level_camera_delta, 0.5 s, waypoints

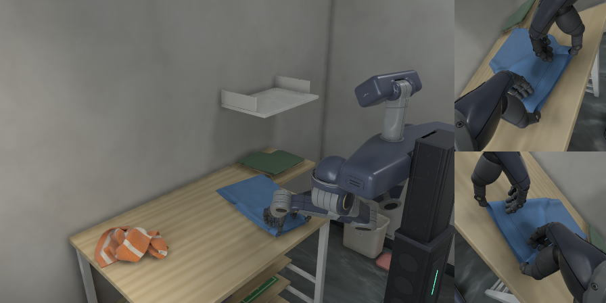R 286 903 1378, -4 100 3, -90 -5 44, 40, tips 15 19 124, 21 74 125, 4 74 125, -13 75 122, -27 77 109. L 180 903 1300, 0 100 5, 9 5 -99, 40, tips 15 -19 124, 21 -74 125, 4 -74 125, -12 -75 122, -28 -77 109. Base. Camera 1735, -1 39 92, 100 3 0

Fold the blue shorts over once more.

R501516500500500500501t500500500i500501500m500500500r500500500l500500500 L500517499t500500500i500500500m500500500r500499500l500500500 B500500500
